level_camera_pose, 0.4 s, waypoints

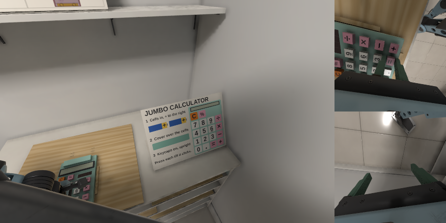R 333 995 -143, 0 100 1, -64 0 77, 110. L -349 601 137, 2 100 0, 30 -1 -95, 24. Base. Head 12 41. Camera 1439, 0 66 76, 100 0 0
R583749214500600501436500577110 L413650284502600500530499405024 B500500500 E500500

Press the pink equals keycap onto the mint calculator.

L412641285501600500530500405064
